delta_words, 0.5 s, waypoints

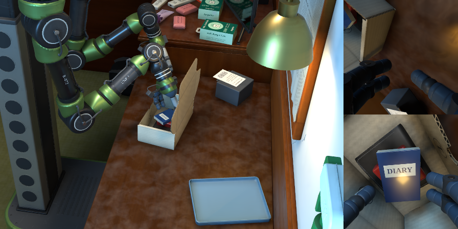R 34 1177 1554, 7 99 7, -66 0 75, 62, tips 0 -40 145, 12 39 147, -12 39 147. L 32 1142 1783, 40 76 -51, -1 56 83, 24, tips 0 21 146, 12 -20 147, -12 -20 146. Base. Camera 1955, 3 61 79, 100 -4 0

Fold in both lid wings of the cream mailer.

R up 128 open 1t500500500i500500500m500500500 L up 128 tipaway 0 open 1t500501500i500499500m500500500 B500500500
